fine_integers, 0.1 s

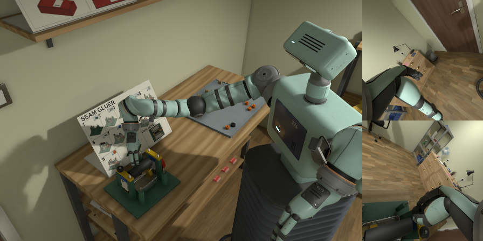R 596 -143 202, -1 1 -100, 23 97 0, 18, tips 13 23 104, 20 54 106, 6 55 105. L 318 392 475, 0 0 -100, -94 -34 0, 81, tips 13 10 103, 18 -89 104, 3 -90 105. Base. Camera 608 659 992, -18 -77 -61, -97 23 0
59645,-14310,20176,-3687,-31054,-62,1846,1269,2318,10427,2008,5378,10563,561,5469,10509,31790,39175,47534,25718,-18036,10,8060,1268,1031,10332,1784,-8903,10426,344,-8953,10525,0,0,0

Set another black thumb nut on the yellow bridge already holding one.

62289,-11951,19459,-2812,-31251,-36,373,1443,3875,9968,1890,4548,10322,522,4755,10253,31800,39220,47538,25712,-18037,16,8060,1268,1031,10332,1784,-8903,10426,344,-8953,10525,-17,11,1
